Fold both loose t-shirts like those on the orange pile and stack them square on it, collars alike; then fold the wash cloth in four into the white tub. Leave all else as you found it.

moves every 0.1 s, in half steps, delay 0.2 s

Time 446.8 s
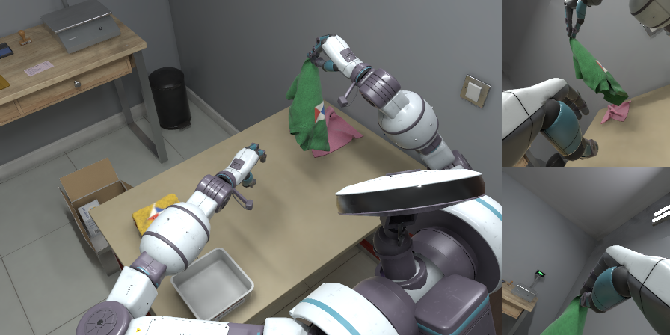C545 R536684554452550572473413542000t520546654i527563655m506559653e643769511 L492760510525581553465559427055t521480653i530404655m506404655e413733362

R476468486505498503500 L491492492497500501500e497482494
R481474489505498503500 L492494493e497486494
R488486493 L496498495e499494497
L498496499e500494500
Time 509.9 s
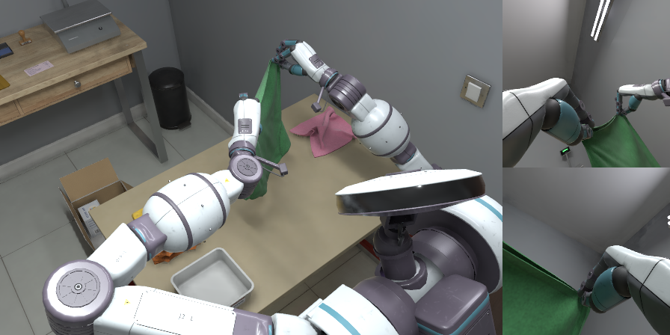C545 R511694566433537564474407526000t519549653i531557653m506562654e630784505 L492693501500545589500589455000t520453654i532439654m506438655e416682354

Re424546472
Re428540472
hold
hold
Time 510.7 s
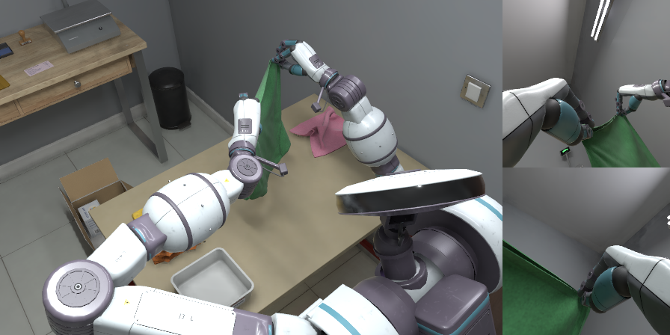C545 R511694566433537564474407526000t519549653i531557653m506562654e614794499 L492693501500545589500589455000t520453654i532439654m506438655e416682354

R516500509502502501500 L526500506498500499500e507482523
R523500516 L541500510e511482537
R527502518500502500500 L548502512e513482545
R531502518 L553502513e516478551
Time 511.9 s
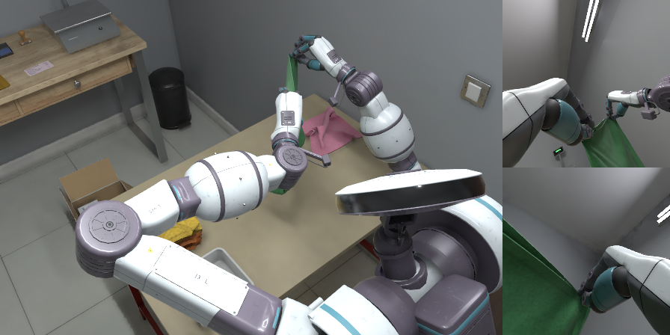C545 R527696576435536567475407526000t519549653i531557653m506562654e629792498 L521695508500548588501588452000t520453654i532439654m506438655e427671383

R534508518500504500500 L563508516e537486563
R534508518 L563508516e540486563
R534508518 L562508518497500501500e542488562
R534510518 L563508516497498501500e544492563
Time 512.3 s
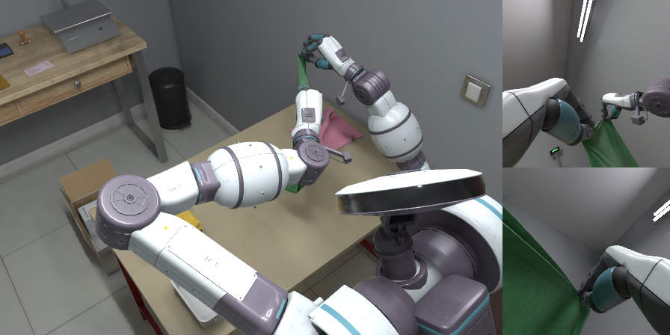C545 R535698579436536568475407526000t519549653i531557653m506562654e636792497 L534697511500549587500587451000t520453654i532439654m506438655e435668396

R534510518 L563508516e547492562
R534512518 L563512516e550494562
R532514517 L562514518500498500500e551498563
R532516517 L563518516500498500500e553504564
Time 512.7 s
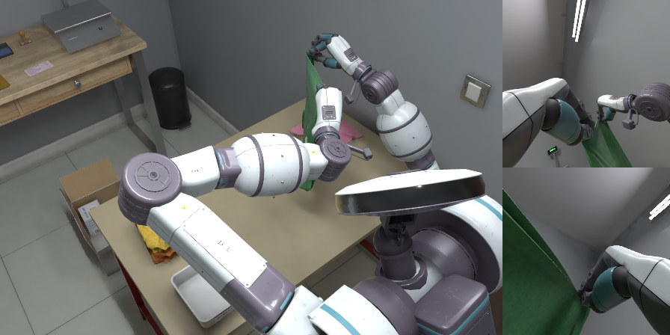C545 R543701583436536568475407527000t519549653i531557653m506562654e643791495 L549699515499550587501587450000t520453654i532439654m506438655e444666409

R533516515 L562518518500498500500e555502560
R533518515 L560516517502498501500e554506557
R533520515 L560518517502498501500e555508556
R531520514 L560520517500498500500e555510553
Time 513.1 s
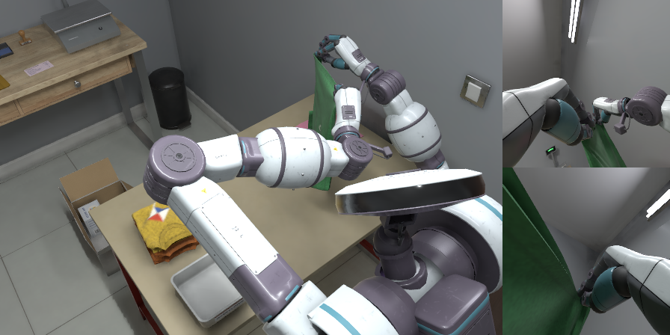C545 R549704586436536568475407527000t519549653i531557653m506562654e651791492 L560702518498550587501587450000t520452654i532439654m506438655e455667421

R530518513 L558520516500498500500e557508550
R526518511 L552518514500498500500
R524516510 L546516513500498500500e537534543
R520516509 L537514512e521558540
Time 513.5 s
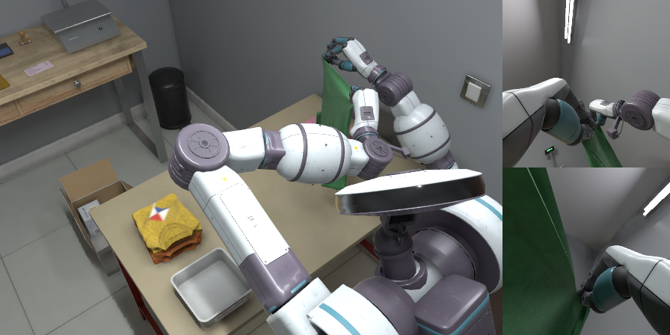C545 R556708589436536568476407527000t520549653i531557653m506562654e658790489 L573707522496550587502587450000t520452654i532439654m506438655e467669431

R517512507 L529512510e510564534
R507508504 L516508505e507542520
hold
hold
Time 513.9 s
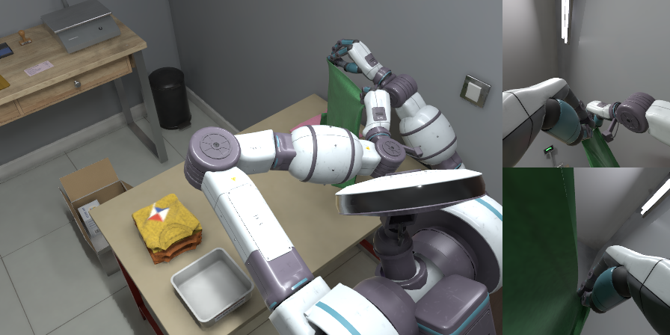C545 R559710590436536568476407527000t519549653i531557653m506562654e663789487 L578709523496550587502587450000t520452654i532439654m506438655e470679438

L499500497500500500500
L500500500
hold
hold
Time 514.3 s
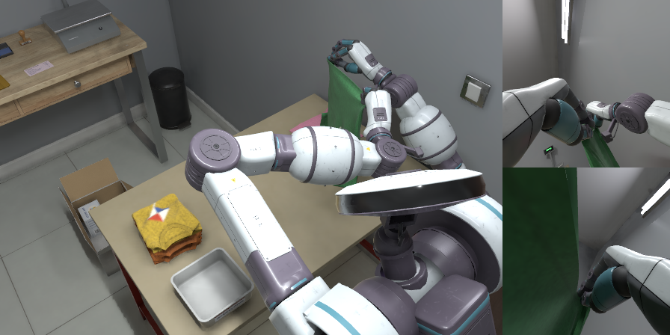C545 R558710590436536568476407527000t520549653i531557653m506562654e663789487 L578709523496550587502587450000t520452654i532439654m506438655e470680438

hold
R498500499 L499500497
R489508496499498497500 L491508495498498499500e487528502
R476516493498496496500 L481516493e474554501
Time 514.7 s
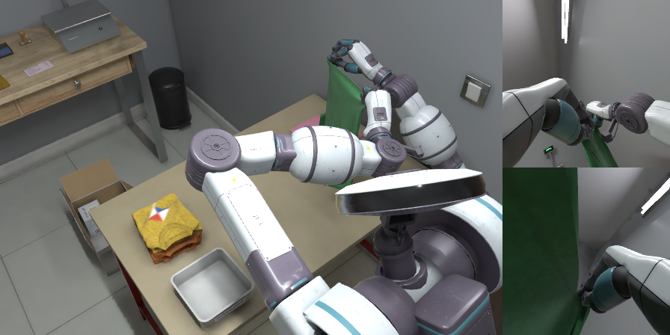C545 R558710590436536568475407527000t519549653i531557653m506562654e663789487 L578709523496550587502587450000t520452654i532439654m506438655e470680438

R468522491498496496500 L471522490496498500500e466550494
R465522489498496496500 L467522490496498500500e472526488
R461526484496494495500 L467526485494498499500e474512485
R459530483495494497500 L466532482493496500500e471512486
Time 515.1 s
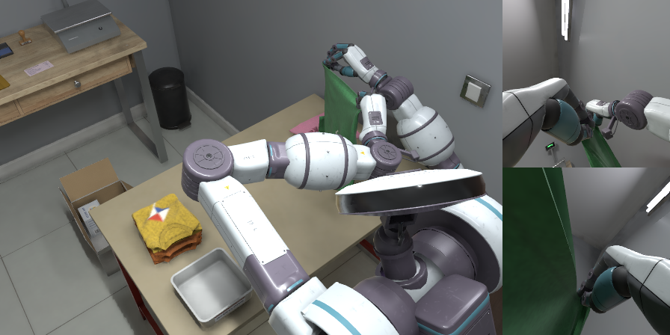C545 R551715587435540565472408528000t519549653i531557653m506562654e661790488 L572714521495552585504585448000t520452654i532439654m506438655e464688437

R455532483495492497500 L462532485493496500500e473510482
R449540484494492494500 L458540485491496499500e472516481
R447540483494490490500e493496508 L454542484489494498500e470518480
R446544482493486489500 L453544482488492497500e473522482
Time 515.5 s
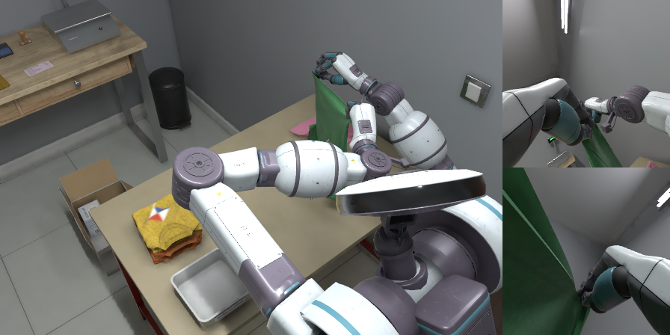C545 R542722584433544560467410529000t519549653i531557653m506562654e659791488 L564721518492557582506582443000t520452654i532439654m506438655e458691434

R446546482492484486500 L454546480486488496500e474524485
R448542481492482486500 L457546482486486496500e481520489
R448546481493482484500 L456548484484486495500e484518488
R447548483493482484500 L456550484484486495500e478522487
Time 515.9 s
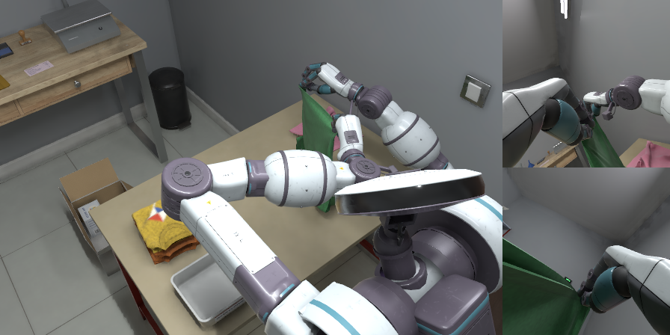C545 R530732579432554550455416530000t519549653i531557653m506562654e660786492 L554731514487565575513576437000t520452654i532439654m506438655e453696430

R447548483493480484500 L455550483484486495500e482522487
R446554482491480483500 L455552483484486495500e478528487
R449544484493482484500 L455546485486486496500e480524486
R448552481490482485500 L455554483484486495500e479532485
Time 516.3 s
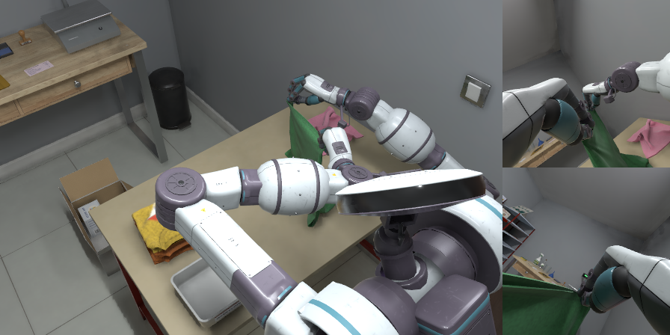C545 R521741576433562540444422527000t519549653i531557653m506562654e661778498 L545740510484572568520570431000t520452654i532439654m506438655e448700427

R449544484492482486500 L456546484484486495500e480522483
R447552483491480483500 L456554484484486495500e481526484
R449546484493480484500 L454550484486486496500e481522482
R447550483493482484500 L455554483484486495500e481520482
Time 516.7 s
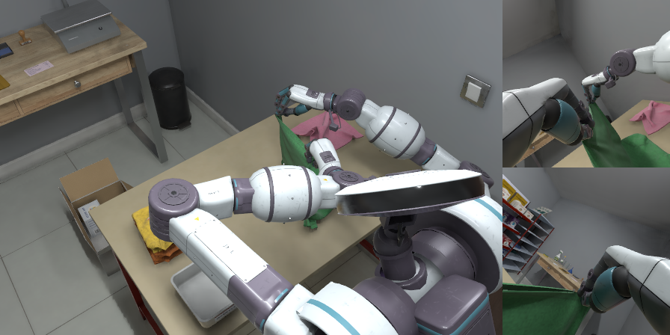C545 R510752571436572527432431523000t519549653i531557653m506562654e656774503 L536751507480579558530561427000t520452654i532439654m506438655e444706424

R446550482492482486500 L456550484484486495500e486504485
R446550482492482486500 L454550484484486495500e482504483
R447550483493482484500 L454550484485486494500e482516480
R446550482496484484500 L454550484486484492500e482528480
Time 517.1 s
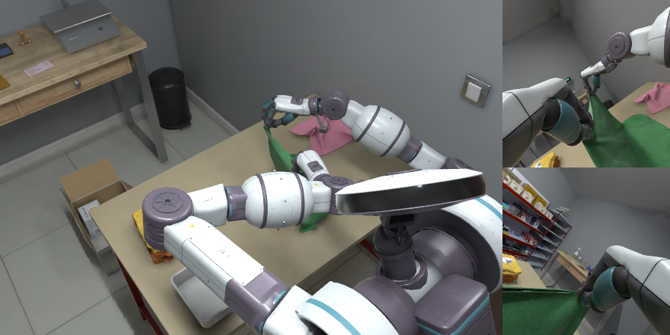C545 R499763567441580514422439517000t519549653i531557653m506562654e645774507 L526762503478585547539552424000t520453654i532439654m506438655e440709420

R445544484498484483500 L452548483488480493500e483532481
R446552482498486483500 L452552483489478491500e483538481
R446550482500486484500 L454552484490478489500e484538479
R445554479501486482500 L454554484488478488500e483536478
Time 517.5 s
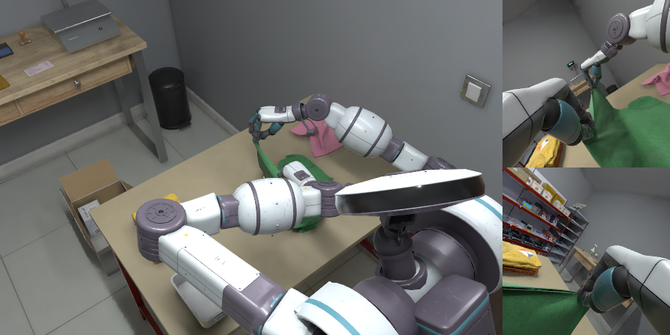C545 R487776562451587505413451508000t519549653i531557653m506562654e633775510 L515774499478591535554542427000t520453654i532439654m506438655e437716416

R446550482503486483500 L454552484488480488500
R446552482500486484500 L451554485489478491500
R444550481500486484500 L451552485490478489500
R444550481501486482500 L452552483490478489500e487532474
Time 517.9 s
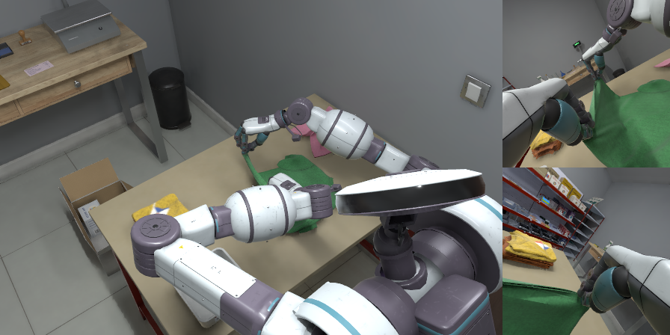C545 R477786559460592502408460499000t519549653i531557653m506563654e620775512 L506784496480595526566532432000t520453654i532439654m506438655e433724411

R445550479501486482500 L450550482490478489500e486526473
R443548478500486484500 L452550483490478489500e487528474
R443550478500488484500 L449550484488478488500e485530470
R440544479502488485500 L449546484490480489500
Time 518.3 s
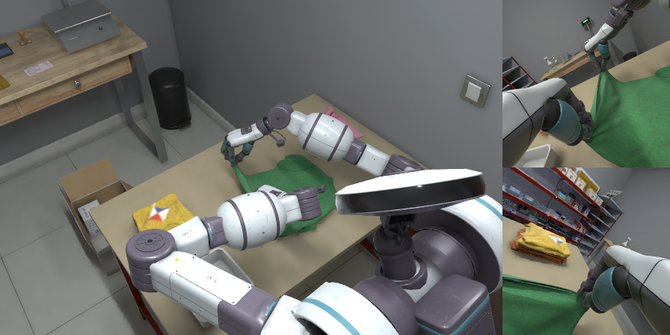C545 R466796554472596498405472489000t519549653i531557653m506563654e604774512 L496795492484597516578522441000t520453654i532439654m506438655e430731405

R441544477503486483500 L447544480489480491500
R440540476503486483500 L448540479490480489500
R441536477502488485500 L448536479492480490500e485518466
R444532476503490488500 L449534480495482492500e485512466
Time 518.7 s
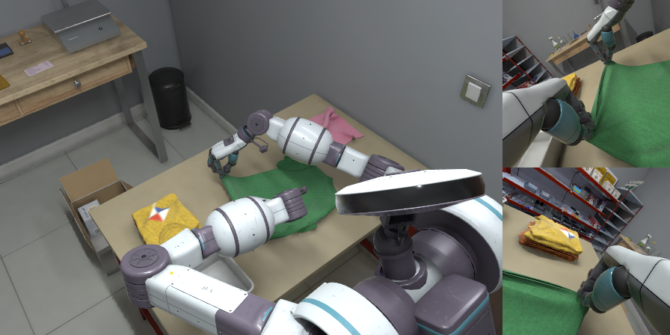C545 R454806550483599497404483479000t519549653i531557653m506563654e587772511 L486805488490599507587512452000t519453654i532439654m506438655e427737398

R449528477503490490500 L451530481497484494500e485512466
R450526478503492490500 L456526481497486494500e487512467
R455522478503494490500 L458522480499488495500e487510467
R457516479504494493500 L462518482498488496500e489506471
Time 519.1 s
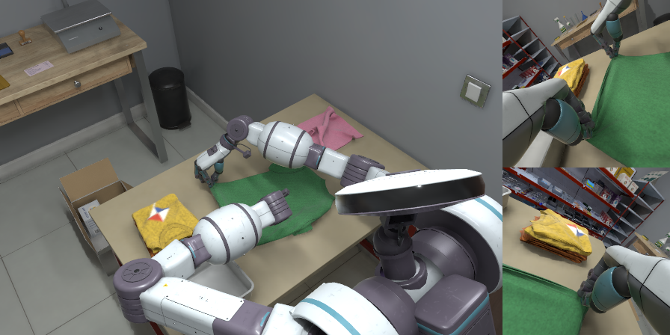C545 R442813544492600497404492472000t519549653i531557653m506563654e572768508 L475812483496600502593505464000t519453654i532440654m506438655e424739391

R463518483504494493500 L466516482498490496500e492508474
R469512486503496495500 L472512488498492496500e492504479
R482508492502498497500 L483508493499494497500
R492502498
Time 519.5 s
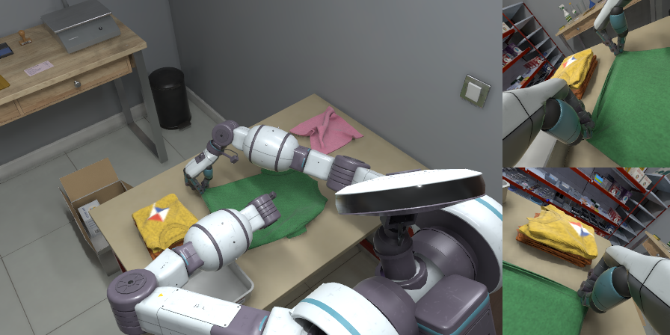C545 R436816541497600499405497468000t519549653i531557653m506563654e562765505 L469815480498600501595502469000t519453654i532440654m506438655e422741385

hold
hold
hold
hold
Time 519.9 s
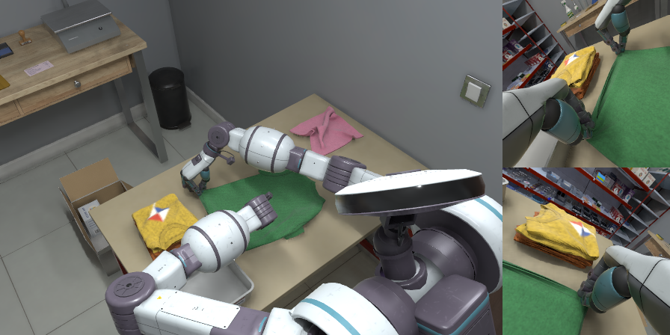C545 R435816541497600499405497468000t519549653i531557653m506563654e561765505 L468815480498600501596502471000t519453654i532440654m506438655e421741385

R498504499i497487494 L497506498t505471488i497517492
R497510498t504515494i498495498m500499498 L497510498t504482493i498507497m500502497
R494510499t503495499i499514502m500512500 L497510498t503502498i499488501m500488500
R494506499t502482500i500526502m500518500 L497506498t503517500i499477501m500482500
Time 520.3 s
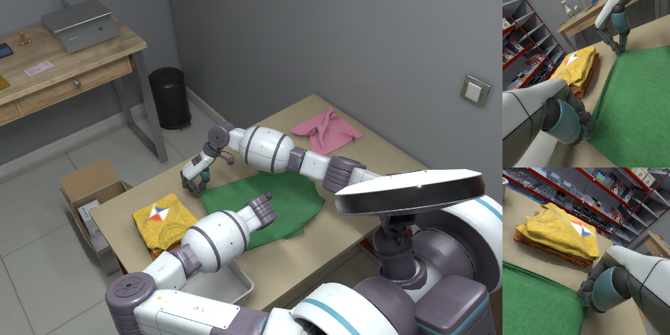C545 R435817541497600499405497468000t519549653i531557653m506563654e560765504 L467816480498600501596502471000t519452653i531439655m506437655e421741384

Rt503479502i501529501m500523501 L497504498t503521501i499477501m500477501
R498500499t501482501i499517500m500515500 L497500498t501518501i499482499m500486499
R498498499t500492500i499509499m500508500 L498496499t500507500i500493499m500492499
R498492499i499503500 L498492499m500498499
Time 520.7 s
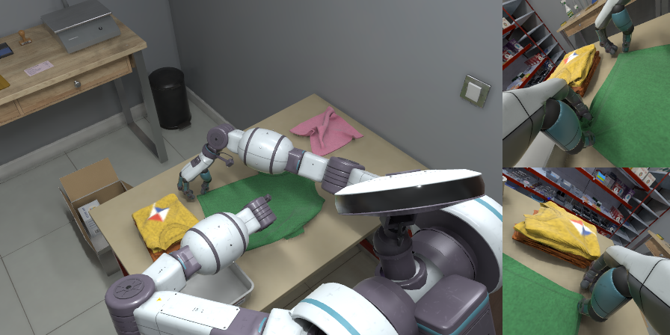C545 R434818541497600499405497468035t522531654i531585655m506586655e559765504 L467817480498600501596502471035t522470653i530415655m506415655e421742384

R498480499 L498482499t500499500
R498468499 L497468501
R501458498 L498456499500504500500e493472496
R505454499499502502500 L498450499501508503500e491466495
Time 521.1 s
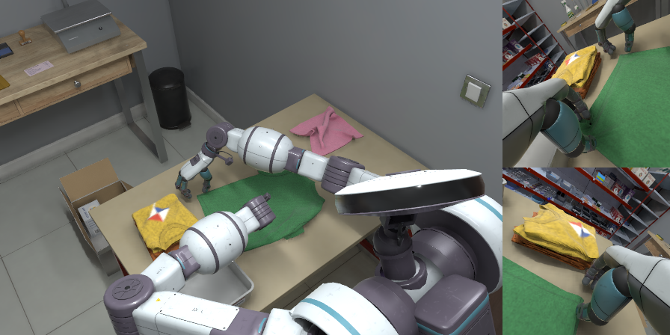C545 R433814541497600499405497468040t521528653i530588655m506588654e559764504 L466813480499600501596502471038t522471653i530413654m506413654e421740383

R511444502499504502500 L498444499501512503500e491462492
R512440503499506502500 L498438499501512503500e490462489
R516440505499508502500 L498440499501514503500
R521448503499512502500 L497448498502516504500
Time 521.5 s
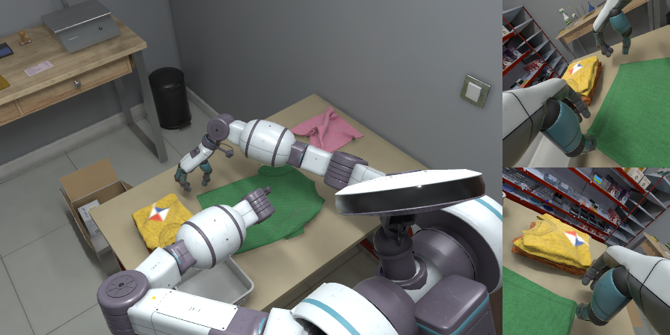C545 R435803541496600499405496470040t521528653i530588655m506588654e563761507 L466802479497600502593504464037t522471653i530413654m506413654e419732381

R527458505499516502500 L495460497501518503500
R532462509499518502500 L493464500502518501500
R536468510499520502500 L496468500502518501500e489474475
R540470512499520502500 L493470500503518502500e490474473
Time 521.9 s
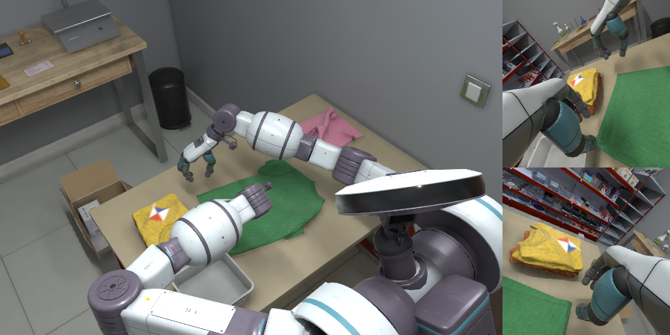C545 R441792542495600500402495483040t521528653i530588655m506588654e571761511 L465792479495600503587506451037t522471653i530413654m506413654e416727377

R547472514499520502500 L492472498503518502500
R550470518499520502500e561496519 L492474498502518501500
R554474518499520502500 L489474498502518501500
R560474521499520502500 L490474501503518502500
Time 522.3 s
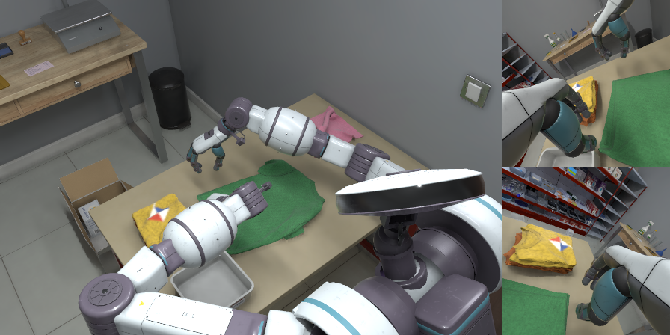C545 R450787545493600500400494496040t521528653i530588655m506588654e583762515 L463787479494600505581508442037t522471653i530413654m506413654e414723371

R566478522500520500500 L489478498503518502500
R569480524500520500500 L489480498502518501500
R573480526499520502500 L487482499502518501500
R578482529499520502500 L487482499503518502500e494484466
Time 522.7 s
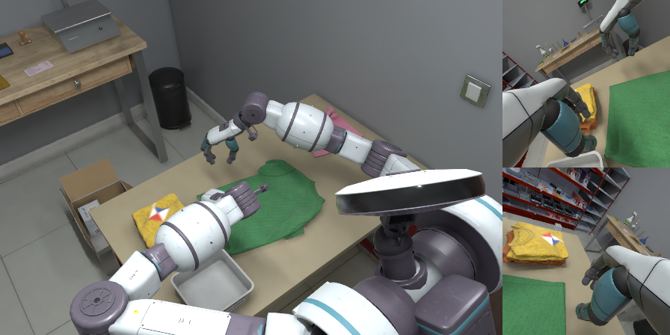C545 R463782549493600502401493511040t521528653i530588655m506588654e597762517 L461782479494600508572510432037t522471653i530413654m506413654e413720365

R584484531500522500500 L487484499503518502500
R588484531500522500500 L487484499502518501500
R592488533500520500500 L485490498502518501500
R595490535500520500500e590488502 L482490499503518502500
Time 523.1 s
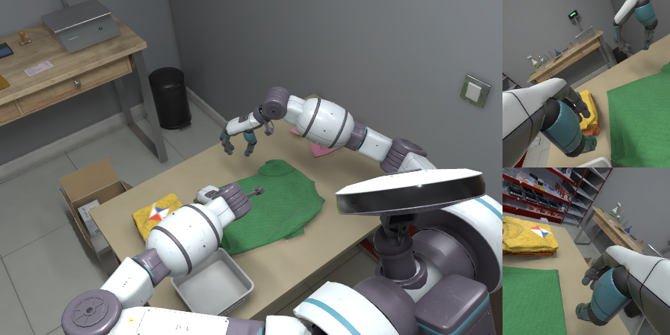C545 R480778555492600503404491526040t521528653i530588655m506588654e613762518 L459778479493599510563512423037t522471653i530413654m506413654e411717358

R599490537500520500500 L484492500503518502500
R600492538499520502500 L484492500502518501500
R596494538499518502500 L484492500502516501500
R589498534500516500500 L484496500502514501500
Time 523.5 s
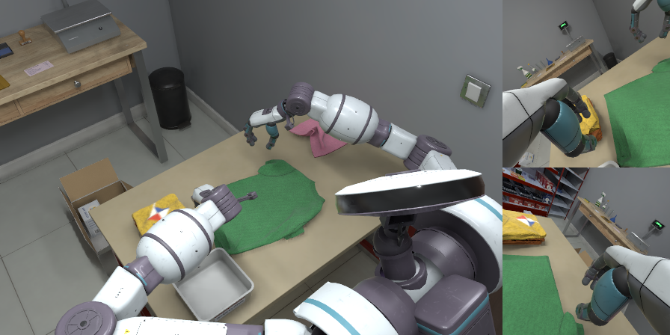C545 R500776563491599505409490540040t521528653i530588655m506588654e632760518 L455777479493599512552514416037t522471653i530413654m506413654e411717351

R576498528498514499500 L488500500502512501500e499494481
R562500525498510499500 L488500500502510501500
R538500515500506500500
R513502505
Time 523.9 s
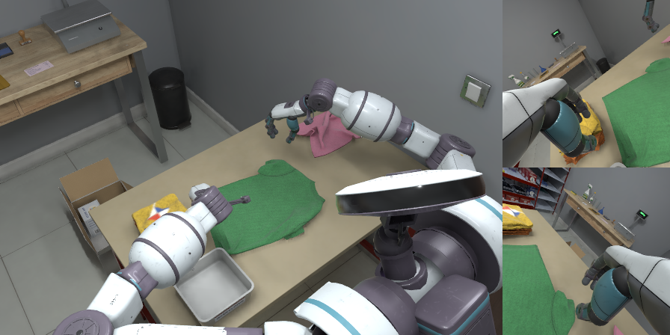C545 R518776570491599505414490549040t521528653i530588655m506588654e646757515 L452776479493599514543515411037t522471653i530413654m506413654e410716347

hold
hold
hold
hold
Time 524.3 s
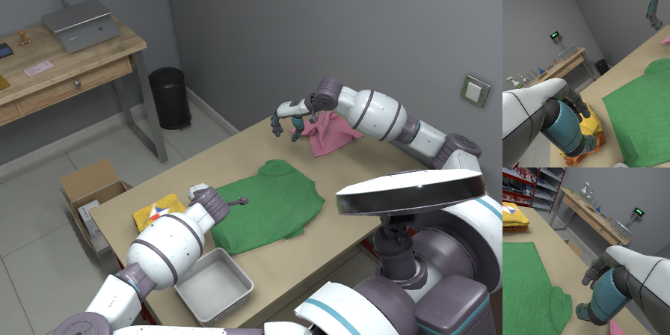C545 R518776570491599505414490550040t521528653i530588655m506588654e648757515 L452776479494599514543515411037t522471653i530413654m506413654e410716346

R494512503498506499500t500501500i500499500 L497500510t500501500i500499500m500499500
R486524508498514499500t500505499i500496499m500499499 L491502523498502499500
R477536512498520499500t500501500i500498500m500499500 L487504534
R475540515499522497500t500502500i500498500 L486506540498502499500
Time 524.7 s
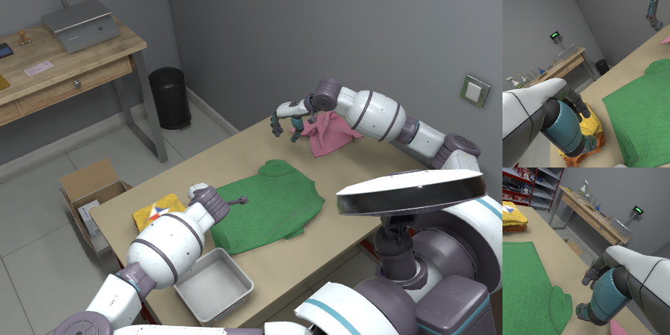C545 R517779571492600505417491555036t521530653i530586654m506587654e646758515 L451776482494599513543514411039t522472653i530412654m506412654e410716348

R471546513499526497500t501507499i500495499m500498500 L487506546498502499500e502496536
R471546513498528499500t501514497i499491498m500495499e465520500 L486506547498502499500e503494541
R472548512498530499500t500499500i500501500m500500501 L487506550498502499500
R476546514499530497500m500500501 L488508551498502499500
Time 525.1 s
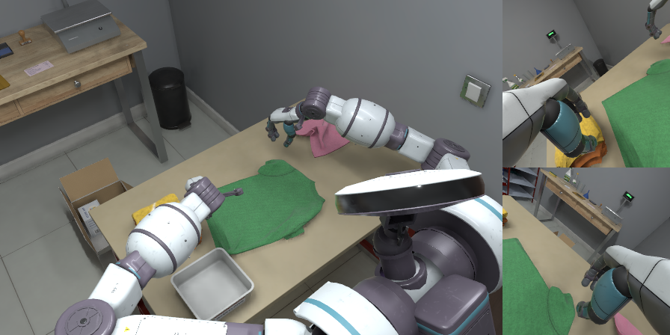C545 R511787573494600504427493568026t522536652i530581654m506585654e639763515 L449778490495599512542513410039t522472653i530412654m506412654e411715356

R478548510499530497500t499491502 L490510552498502499500
R480544511499530497500 L488510551498502499500
R482542510499530497500 L489510554498502499500e509500545
R484542507499530497500 L490510552498502499500e511498548
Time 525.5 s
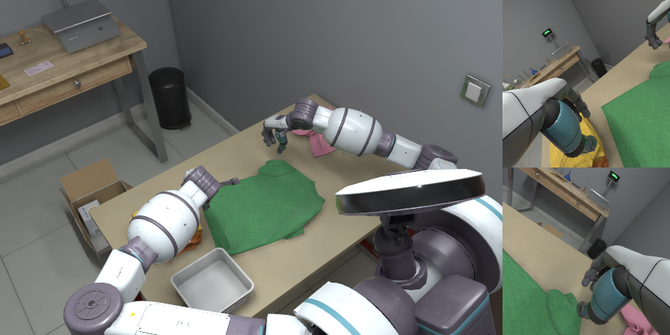C545 R507797576496600504443495582034t521531653i530585654m506585655e631768514 L447780501496599509540510409039t522472653i530412654m506412654e413717365

R489542507499530497500 L492510553498502499500e513500549
R491540504498528499500 L492512553e511506544
R494538503500520500500 L494514554500502500500e514506548
R497538501501510498500 L494514554
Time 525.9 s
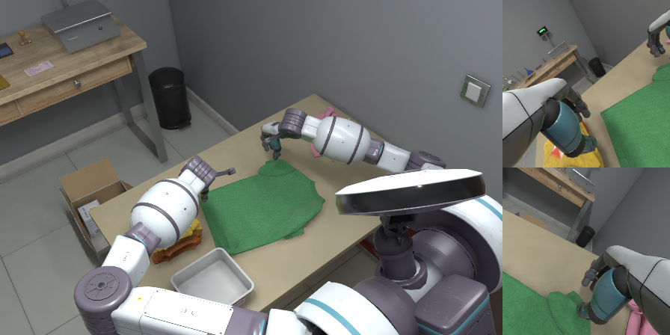C545 R504805578498600503462497592035t521530653i530585654m506585655e623772513 L445782512497600507539508408039t522472653i530412654m506412654e415716375

R498532503 L495512555500500500500
R499534502 L497518556498500499500
R499532502 L499520557
R499530502 L499520557
